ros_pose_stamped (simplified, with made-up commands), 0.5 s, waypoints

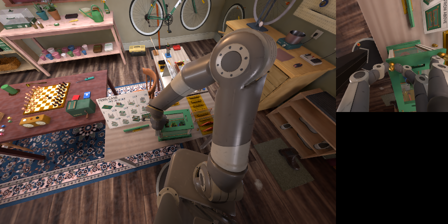R 291 320 205, 1 0 -100, 99 16 1, 11, tips 0 -19 175, 30 106 172, 0 15 176, -30 95 176. Base. Head 16 58. Camera 6 175 946, 50 15 -85, 28 -96 0
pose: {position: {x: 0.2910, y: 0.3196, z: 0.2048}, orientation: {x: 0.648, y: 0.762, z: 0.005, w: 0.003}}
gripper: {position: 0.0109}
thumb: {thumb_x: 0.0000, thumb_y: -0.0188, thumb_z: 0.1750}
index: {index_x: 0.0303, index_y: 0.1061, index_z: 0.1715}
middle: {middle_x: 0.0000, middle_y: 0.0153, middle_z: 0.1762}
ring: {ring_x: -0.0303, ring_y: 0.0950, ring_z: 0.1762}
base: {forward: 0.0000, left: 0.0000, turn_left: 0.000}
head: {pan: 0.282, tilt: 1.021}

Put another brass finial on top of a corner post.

pose: {position: {x: 0.2908, y: 0.3201, z: 0.2063}, orientation: {x: 0.648, y: 0.762, z: 0.004, w: 0.002}}
gripper: {position: 0.0215}
thumb: {thumb_x: 0.0000, thumb_y: -0.0241, thumb_z: 0.1752}
index: {index_x: 0.0303, index_y: 0.1057, index_z: 0.1726}
middle: {middle_x: 0.0000, middle_y: 0.0209, middle_z: 0.1762}
ring: {ring_x: -0.0303, ring_y: 0.0957, ring_z: 0.1762}
head: {pan: 0.280, tilt: 1.021}
